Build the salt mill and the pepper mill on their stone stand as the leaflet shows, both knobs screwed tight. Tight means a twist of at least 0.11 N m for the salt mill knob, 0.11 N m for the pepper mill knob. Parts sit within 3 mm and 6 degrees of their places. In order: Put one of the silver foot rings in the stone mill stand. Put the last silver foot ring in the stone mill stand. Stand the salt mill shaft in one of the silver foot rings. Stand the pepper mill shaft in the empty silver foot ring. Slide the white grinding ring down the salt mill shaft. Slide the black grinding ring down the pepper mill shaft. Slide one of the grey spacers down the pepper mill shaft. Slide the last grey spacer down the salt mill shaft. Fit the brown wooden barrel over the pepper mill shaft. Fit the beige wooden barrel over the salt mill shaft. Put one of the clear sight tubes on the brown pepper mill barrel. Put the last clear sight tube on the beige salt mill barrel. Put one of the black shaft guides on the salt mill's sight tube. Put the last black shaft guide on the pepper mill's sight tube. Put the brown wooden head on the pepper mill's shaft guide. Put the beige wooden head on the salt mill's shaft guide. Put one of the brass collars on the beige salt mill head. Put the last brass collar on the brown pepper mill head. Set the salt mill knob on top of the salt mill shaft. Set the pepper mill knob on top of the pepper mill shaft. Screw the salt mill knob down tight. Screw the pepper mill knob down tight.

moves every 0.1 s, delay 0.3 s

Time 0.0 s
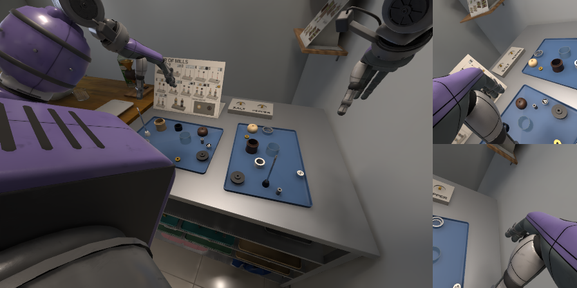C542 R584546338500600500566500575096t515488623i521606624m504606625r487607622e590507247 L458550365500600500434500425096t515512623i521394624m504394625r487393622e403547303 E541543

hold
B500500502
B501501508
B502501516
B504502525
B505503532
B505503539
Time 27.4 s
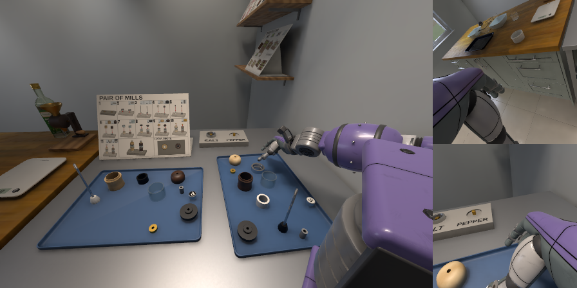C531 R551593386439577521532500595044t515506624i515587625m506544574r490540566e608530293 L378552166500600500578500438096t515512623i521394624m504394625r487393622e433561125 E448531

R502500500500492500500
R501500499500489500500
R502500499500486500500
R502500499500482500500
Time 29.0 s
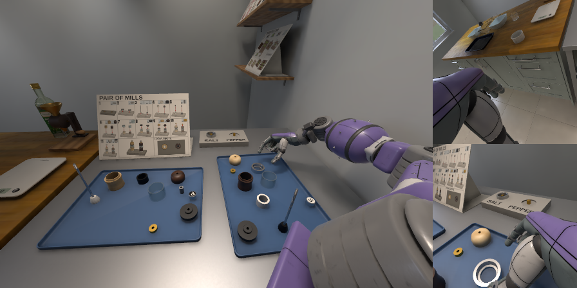C531 R554594383442577471455500589044t515506624i515587625m506544574r490540566e601549303 L378551166500600500578500438096t515512623i521394624m504394625r487393622e433561125 E448531

hold
R497503499
R494507498
R490513496
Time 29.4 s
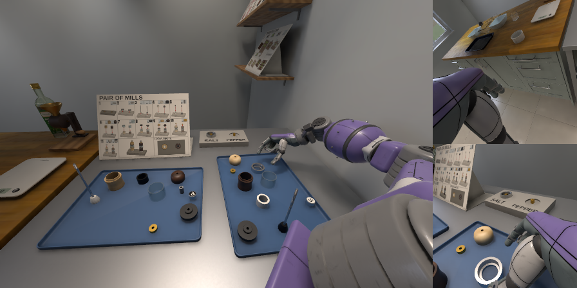C531 R554595382443577470453500588044t515506624i515587625m506544574r490540566e600549304 L378551166500600500578500438096t515512623i521394624m504394625r487393622e433561125 E448531

R488517494
R488517493
R490514494
R493510496
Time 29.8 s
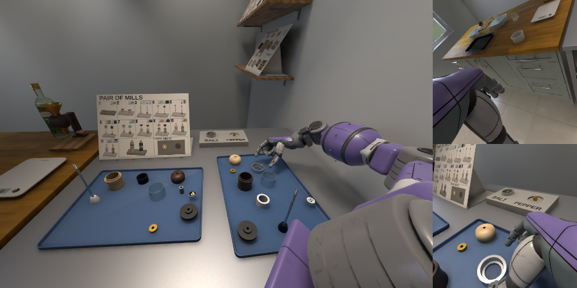C531 R551599381443577470453500588044t515506624i515587625m506544574r490540566e600550303 L378551166500600500578500438096t515512623i521394624m504394625r487393622e433561125 E448531

R495506498
hold
hold
hold
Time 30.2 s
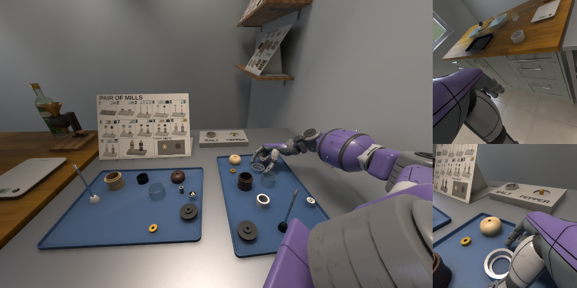C531 R547604379443577470453500588044t515506624i515587625m506544574r490540566e601552303 L378551166500600500578500438096t515512623i521394624m504394625r487393622e433561125 E448531

Rt500506500i500494500
Rt500511500i500489500
Rt500504500i500496500
Rt500499500i500499500
Rt500501500i500497500
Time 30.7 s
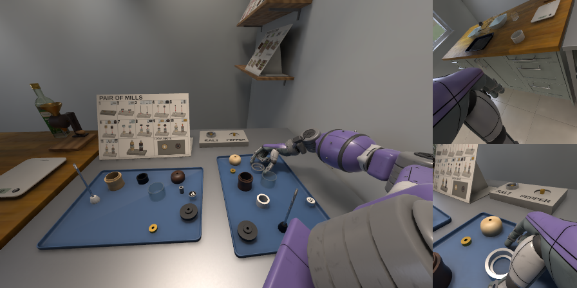C531 R547604379443577470453500588040t515509624i515584625m506544574r490540566e601552303 L378551166500600500578500438096t515512623i521394624m504394625r487393622e433561125 E448531

Rt500507499i500491499m500500499r500500498
Rt501514499i501486498m500500497r500500497
Rt501514499i501486498
Rt501515499i502485498m500500497r500500497
Rt501515498m500500497r500500497
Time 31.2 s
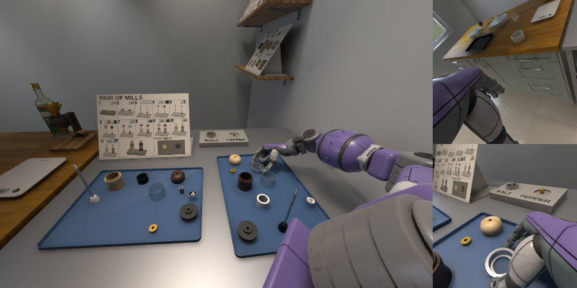C531 R547604379443577470453500588032t515513624i515577625m506544573r490540564e601552303 L378551166500600500578500438096t515512623i521394624m504394625r487393622e433561125 E448531

Rm500500497
R500499500m500500497r500500497
R500495500
R500490500m500500497r500501497
R500487500
